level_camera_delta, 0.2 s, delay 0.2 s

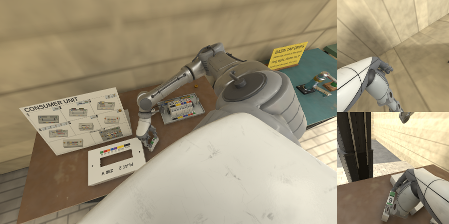R -84 687 240, 32 93 -19, -49 -1 -87, 24, tips 14 21 134, 16 76 136, 7 47 71, -11 45 63. L -616 87 -199, -19 -7 98, 98 -7 19, 104, tips 9 10 133, 25 -112 135, 6 -113 135, -11 -113 131. Base. Head -43 58. Camera 758, 0 85 53, 100 0 0

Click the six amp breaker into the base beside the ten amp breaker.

R500496500500500500485t503525494i503478493m500501498r500502497 L500500500 B500500500
